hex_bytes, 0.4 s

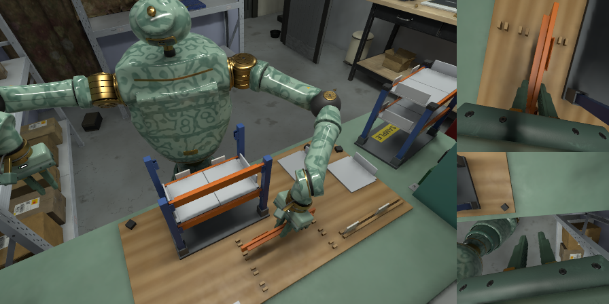R -513 517 396, 0 100 0, -81 0 -58, 21. L 130 721 361, -27 95 -14, -46 1 89, 18. Base. Camera 813, -3 71 70, 100 5 0

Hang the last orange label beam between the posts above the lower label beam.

800800800800800800CFFBF4800441800800800FF7800800800
